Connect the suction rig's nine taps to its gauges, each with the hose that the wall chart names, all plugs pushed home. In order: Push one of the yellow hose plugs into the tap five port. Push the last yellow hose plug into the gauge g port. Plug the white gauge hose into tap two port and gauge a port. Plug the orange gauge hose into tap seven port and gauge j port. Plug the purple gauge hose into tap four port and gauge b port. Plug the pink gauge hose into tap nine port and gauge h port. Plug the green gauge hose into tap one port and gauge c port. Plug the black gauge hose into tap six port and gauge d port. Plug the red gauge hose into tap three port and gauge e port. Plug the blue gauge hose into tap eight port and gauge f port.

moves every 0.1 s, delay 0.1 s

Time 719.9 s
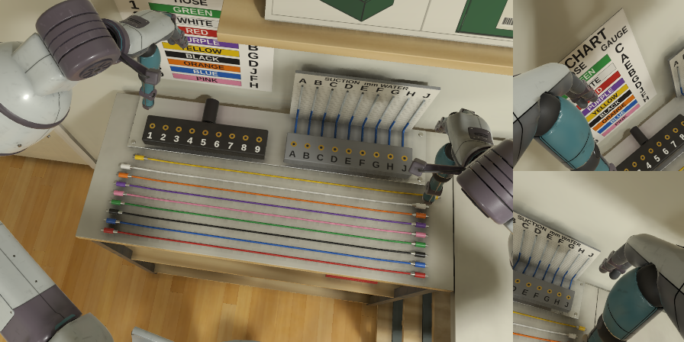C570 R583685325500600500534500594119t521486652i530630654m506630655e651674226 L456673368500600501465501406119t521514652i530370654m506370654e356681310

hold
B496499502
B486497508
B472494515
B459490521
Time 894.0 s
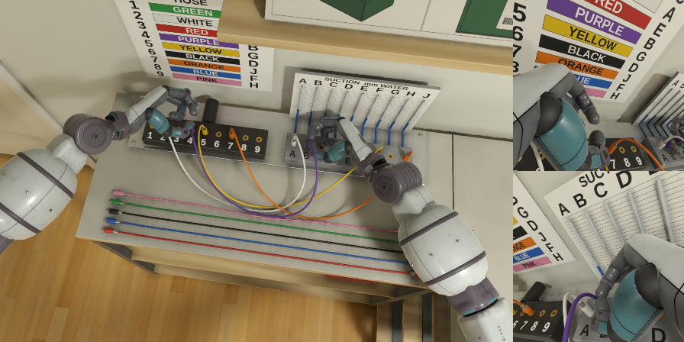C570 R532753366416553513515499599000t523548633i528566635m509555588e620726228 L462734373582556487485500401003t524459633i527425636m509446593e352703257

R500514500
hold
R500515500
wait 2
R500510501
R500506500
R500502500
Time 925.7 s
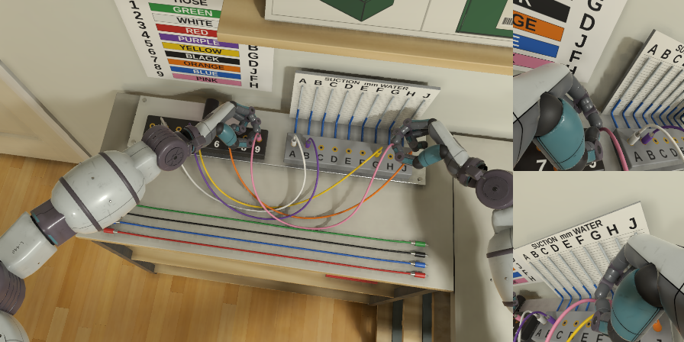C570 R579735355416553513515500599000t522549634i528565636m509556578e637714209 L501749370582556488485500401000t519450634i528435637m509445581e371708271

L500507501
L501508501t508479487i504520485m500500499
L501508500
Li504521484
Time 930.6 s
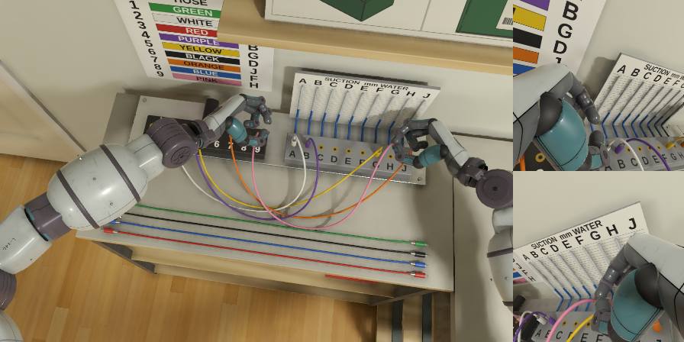C570 R579736355416553513515501599000t522549634i528565636m509556578e637714209 L507734366582556487485500401003t524459633i527425635m508446593e372697272

hold
R505505499499500499500
R509510498498500497500
R509513499497500497500 L500500500
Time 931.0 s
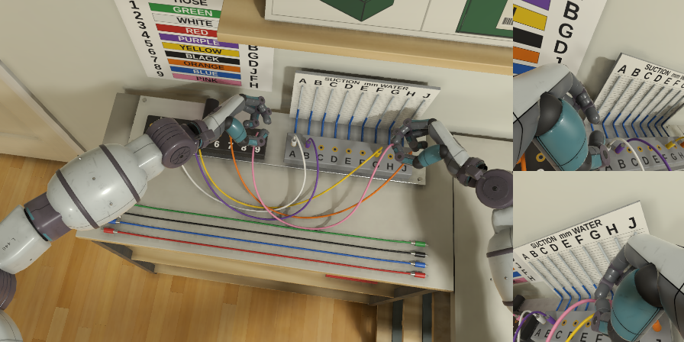C570 R581737355417555512515501599000t522549634i528565636m509556578e637714209 L507733366582556487485500401003t524459633i527425635m508446593e372697272

R507513499497499497500
R505514499498499496500
R504515499498500497500e500498502
R503516499498500498500
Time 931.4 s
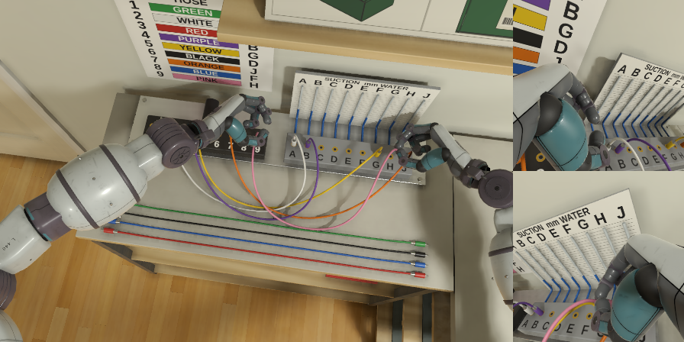C570 R583743355420559509515504599000t522549634i528565636m509556578e636714210 L507734366582556487485500401003t524459633i527425635m508446593e372697272

R501515500
R496510501
R490507502t504512493i503488492m500500501
R487505503t504514492i503486491
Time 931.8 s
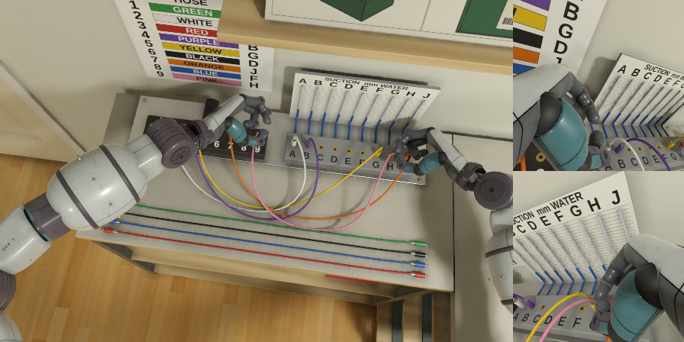C570 R583748354421560509515505599000t522549634i528565636m509556577e636715210 L507733366582556487485500401003t524459633i527425635m508446593e372697272

R487505502t505516491i504484489
Rt505518489i504483487
R498503500t505520488i504481486
Rt506522486i505479484
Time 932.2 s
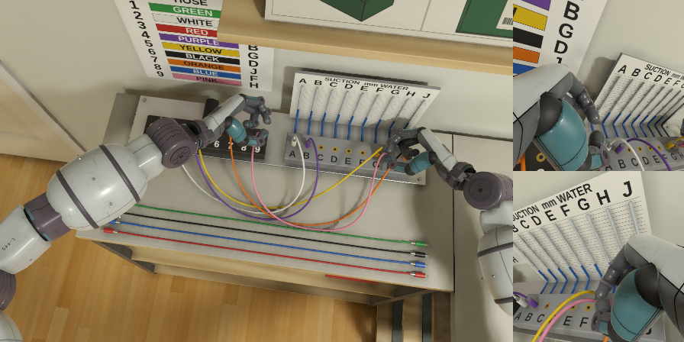C570 R579749355421560509515505599000t522549634i528565636m509556578e635716211 L507733366582556487485500401003t524459633i527425635m508446593e372697272

L500500500
R500501501
hold
hold
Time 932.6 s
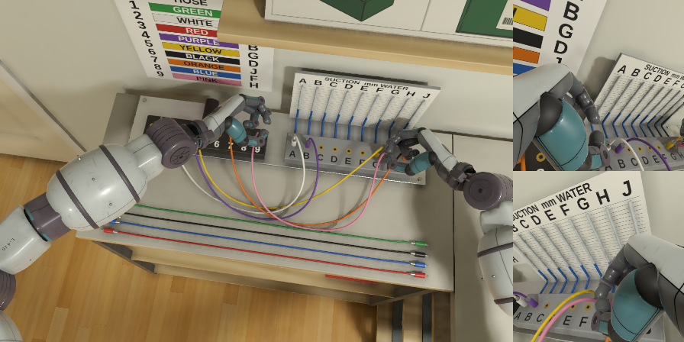C570 R579749355421560509515505599000t522549634i528565636m509556578e635716211 L507733366582556487485500401003t524459633i527425635m508446593e372697271

R499502501
hold
R499505501
R500507501
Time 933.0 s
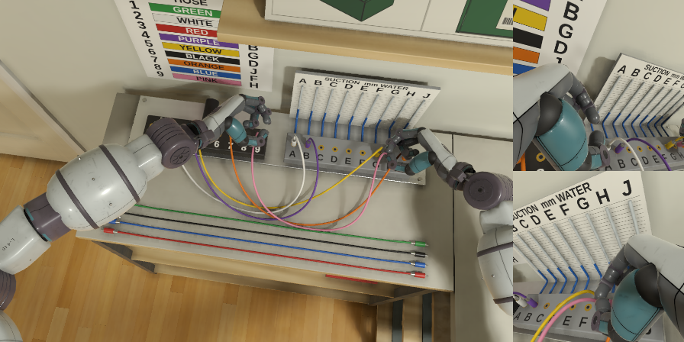C570 R579750355421560509515505599000t522549634i528565636m509556578e635716211 L507733366582556487485500401003t524459633i527425635m508446593e372697272

R501508501
R502506501
R503506501
R503506501
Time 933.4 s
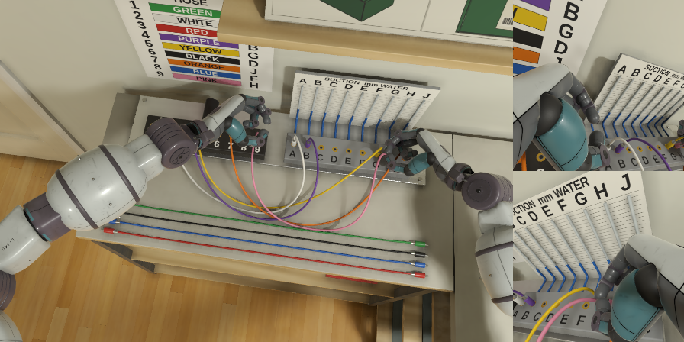C570 R579752355421561509515505599000t522549634i528564636m509556578e635717211 L507733366582556487485500401003t524459633i527425635m508446593e372697271

R502506501
R503506501
hold
hold
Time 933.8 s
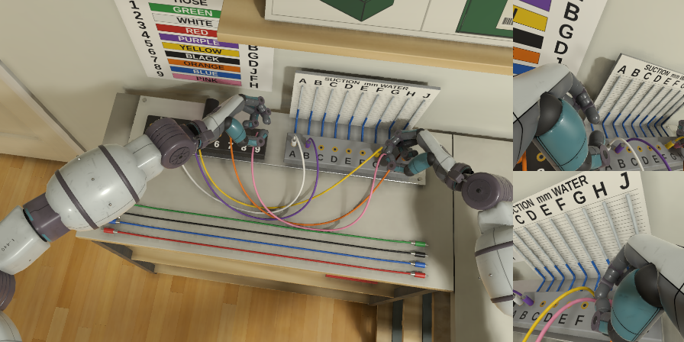C570 R580752356421561509515505599000t522549634i528564636m509556578e634718212 L507733366582556487485500401003t524459633i527425635m508446593e372697271

R503507501
R504508501
R504508501
hold
R506506502e500500500
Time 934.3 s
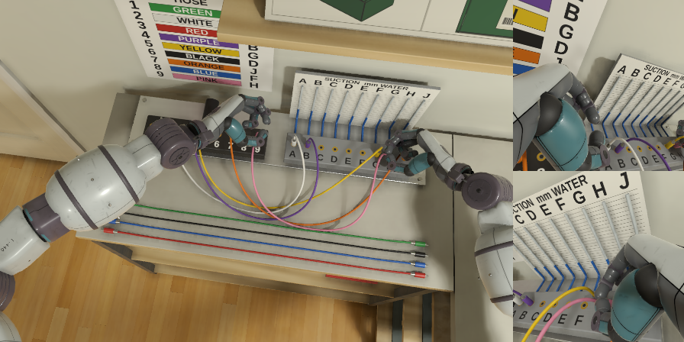C570 R580752356421561509515504599000t522549634i528564636m509556578e634718212 L507733366582556487485500401003t524459633i527425635m508446593e372697271

R507505502499500500500e500497501
R508504503499500496500
R508502503499501491500
R507502503499500488500
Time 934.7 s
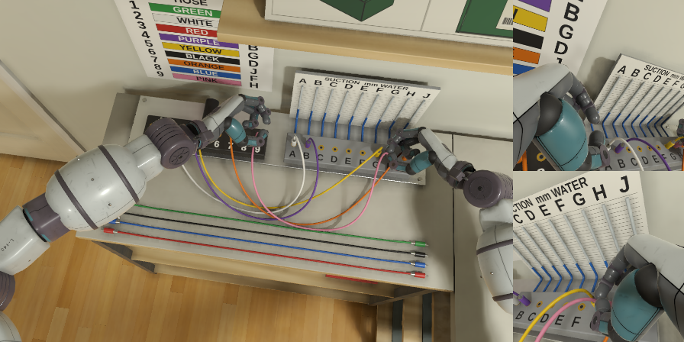C570 R581752356425566509515504599000t522549634i528564636m509556578e635714213 L507733366582556487485500401003t524459633i527425635m508446593e372697271

R507502503499500486500
R506502503499500485500
R506502502500500484500
R505502502500500484500e499480505
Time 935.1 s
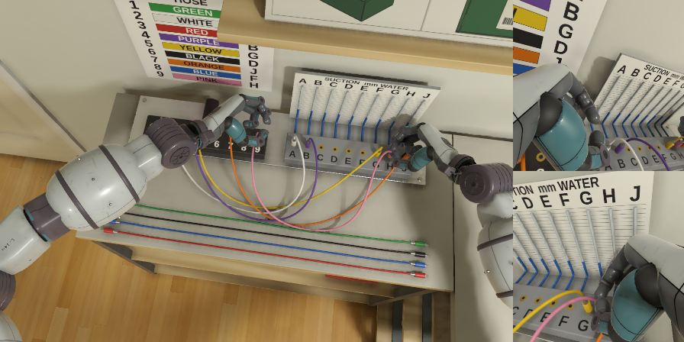C570 R584751357441581508515501599000t522549634i528564636m509556578e635707214 L507733366582556487484500401003t524459633i527425635m508446593e372697272

R505503503499500485500e497481507
R503503502499500490500t505521487i504480485
R501504501i504481486
Ri504480485
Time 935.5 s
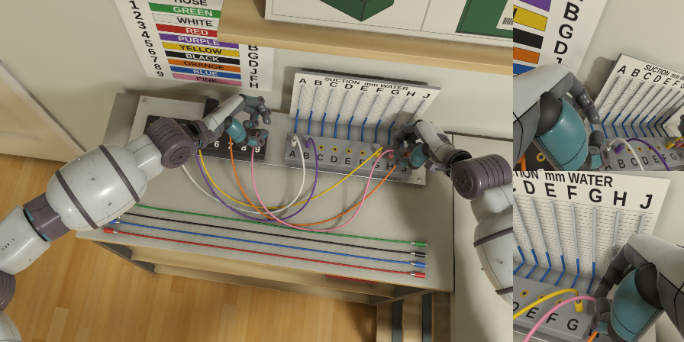C570 R585751358453588507515500599000t522549633i528564636m509556578e634701216 L507733366582556487485500401003t524459633i527425635m508446593e372697272

Rt505522487
R501505500i504479485
R501509500
R502514501
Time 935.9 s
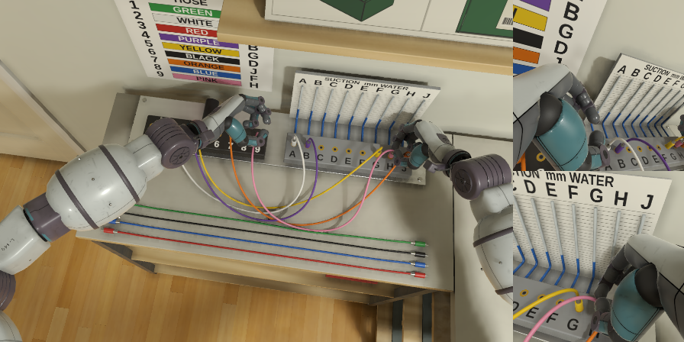C570 R585752358453588508515500599000t522549634i528564636m509556578e634702216 L507733366582556487485500401003t524459633i527425635m508446593e372697272

R502515501
R502516500
hold
hold
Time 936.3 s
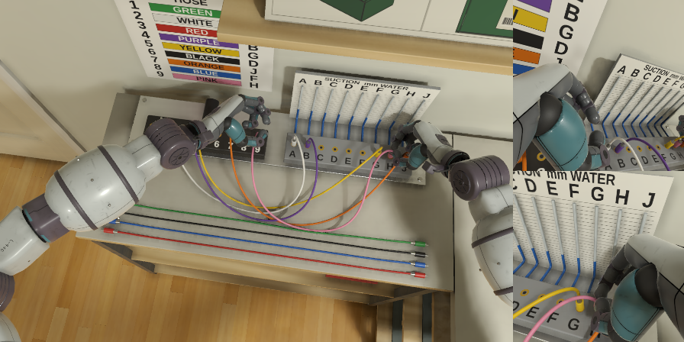C570 R585752358453588508515499599000t522549633i528564636m509556578e634702216 L506733366582556487485500401003t524459633i527425635m508446593e372697271

hold
R503516501t505523486
hold
hold
hold
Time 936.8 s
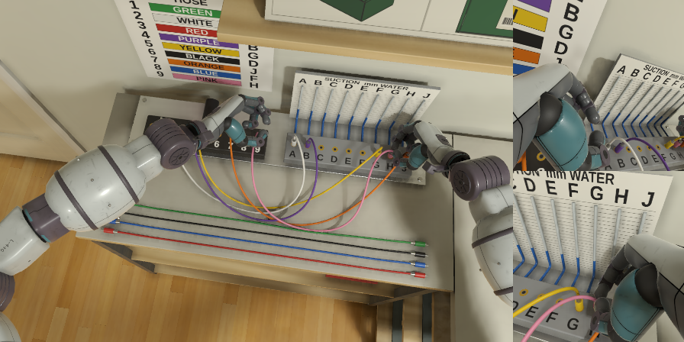C570 R585752358453588508515499599000t523548633i528564635m509556578e634702216 L507733366582556487485500401003t524459633i527425635m508446593e372697271

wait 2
R502512500
R502508500
R501506501
R500505501
R498505501
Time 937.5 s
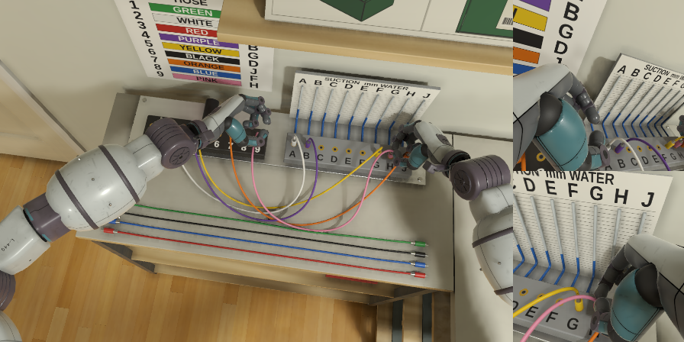C570 R585752358453588508515500599000t523549634i528564636m509556578e634702216 L507733366582556487485500401003t524459633i527425635m508446593e372697272

R498506501
R498506501
hold
R500506500
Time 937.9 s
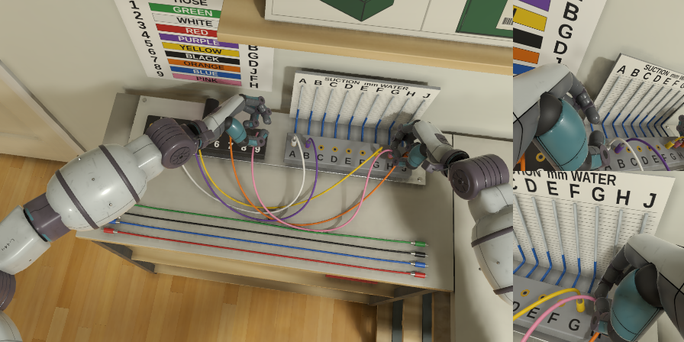C570 R584752358453588508515500599000t523549634i528564636m509556578e633702217 L507733366582556487484500401003t524459633i527425635m508446593e372697272

hold
hold
R500511501
R500516501
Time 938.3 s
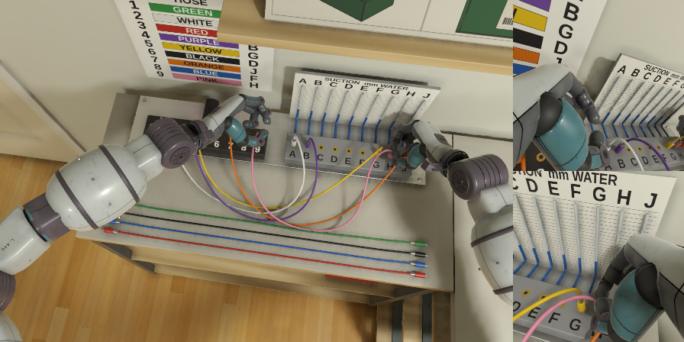C570 R584752358453588508515500599000t523549634i528564636m509556578e633702217 L507733366582556487485500401003t524459633i527425635m508446593e372697272

R501518500
R502519500t505522487i504480486
Rt504520489i503482488
Rt504517491i503485490m500500501
